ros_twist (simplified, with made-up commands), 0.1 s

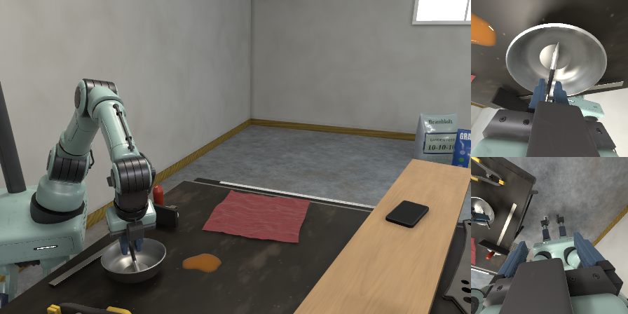R 297 2 340, 0 0 -100, 0 -100 0, 94. L 332 341 53, -40 -8 -91, 20 -98 0, 20. Camera 1156 369 538, -91 24 -33, 26 97 -1

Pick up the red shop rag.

right_twist: {linear: {x: 0.000, y: 0.000, z: 0.000}, angular: {x: 0.00, y: 0.00, z: 0.00}}
right_gripper: {position: 0.094}
left_twist: {linear: {x: 0.000, y: 0.001, z: 0.109}, angular: {x: 0.00, y: 0.00, z: 0.00}}
left_gripper: {position: 0.020}
